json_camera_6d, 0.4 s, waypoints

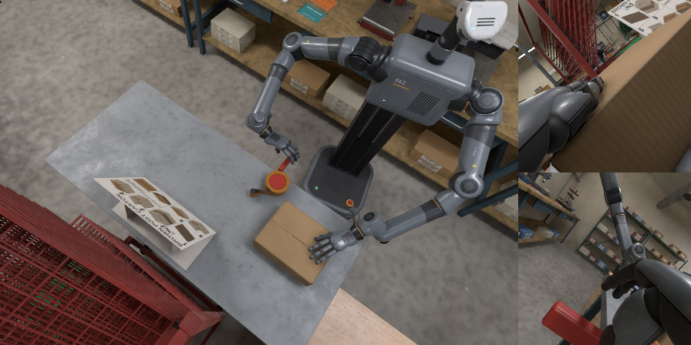R 129 -85 1397, 33 63 71, 74 29 -61, 91, tips 17 -7 123, 28 100 125, 6 100 125, -17 100 121. L 269 308 1253, -44 55 71, 76 -19 62, 27, tips 55 -104 74, 33 -143 96, 6 -153 101, -22 -144 97. Base. Camera 1299, 7 -42 -91
{"right": {"position": [0.129, -0.085, 1.397], "rotation": [0.585, -0.723, 0.367, 0.740, 0.291, -0.606], "gripper": 0.091, "thumb": [0.017, -0.007, 0.123], "index": [0.028, 0.100, 0.125], "middle": [0.006, 0.100, 0.125], "ring": [-0.017, 0.100, 0.121]}, "left": {"position": [0.269, 0.308, 1.253], "rotation": [-0.476, -0.811, 0.339, 0.764, -0.190, 0.617], "gripper": 0.027, "thumb": [0.055, -0.104, 0.074], "index": [0.033, -0.143, 0.096], "middle": [0.006, -0.153, 0.101], "ring": [-0.022, -0.144, 0.097]}, "base": [0.000, 0.000, 0.000]}

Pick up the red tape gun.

{"right": {"position": [0.137, -0.064, 1.425], "rotation": [0.586, -0.723, 0.366, 0.740, 0.292, -0.606], "gripper": 0.091, "thumb": [0.017, -0.007, 0.123], "index": [0.028, 0.100, 0.125], "middle": [0.006, 0.101, 0.124], "ring": [-0.017, 0.100, 0.121]}, "left": {"position": [0.270, 0.313, 1.264], "rotation": [-0.473, -0.813, 0.340, 0.781, -0.209, 0.588], "gripper": 0.013, "thumb": [0.056, -0.104, 0.074], "index": [0.032, -0.138, 0.102], "middle": [0.006, -0.147, 0.107], "ring": [-0.022, -0.142, 0.099]}, "base": [0.000, 0.000, 0.000]}
